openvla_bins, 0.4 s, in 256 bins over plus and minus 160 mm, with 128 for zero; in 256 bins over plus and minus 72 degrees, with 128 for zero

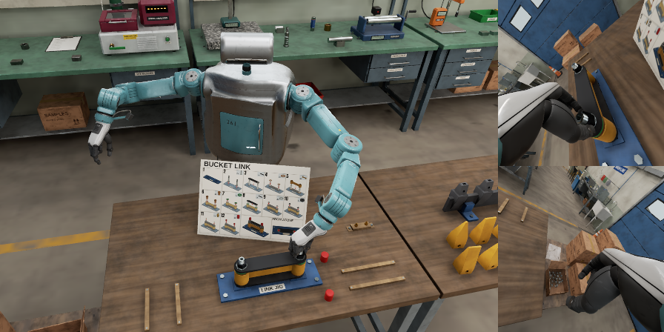R -555 -33 1393, -2 79 62, -44 55 -71, 26, tips 15 19 124, 15 75 125, 6 44 74. L 171 292 1226, -2 79 61, 89 -27 37, 14, tips 17 -27 125, 16 -66 125, 6 -45 63. Base. Camera 1118, 2 -79 -62

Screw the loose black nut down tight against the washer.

128 128 128 128 128 128 69 128 128 128 128 128 128 128 128 128 128 128 128 128 131 131 33 130 145 133 127 112 133 128 128 128 128 128 128
